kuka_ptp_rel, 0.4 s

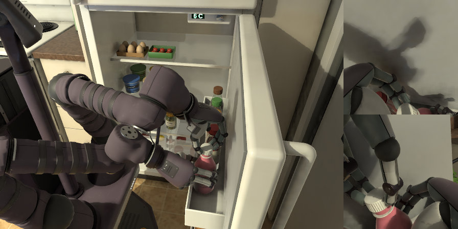R joints -10 -17 23 145 -92 29 160, 491 -44 26, 53 59 -62, 74 -67 0, 55, tips 15 6 140, 24 76 141, 6 76 141, -9 37 57, -23 35 52. L joints 85 -47 108 76 -10 81 68, 494 -39 102, 3 3 -100, -77 -64 -5, 26, tips 15 -21 139, 24 -62 140, 6 -62 140, -9 -36 58, -23 -35 52. Torso joints 199. Camera 508 -546 585, -17 79 -59, 98 19 -2

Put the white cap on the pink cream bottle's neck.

R: GRIP(40.0)
L: PTP_REL {A1 -0.19, A2 -0.11, A3 -0.09, A4 0.49, A5 0.11, A6 -0.36, A7 0.14}
L: GRIP(11.2)
L: SET_thumb({thumb_x -1.0, thumb_y -1.1, thumb_z -0.1})
L: SET_middle({middle_x 1.0, middle_y 0.4, middle_z 0.0})
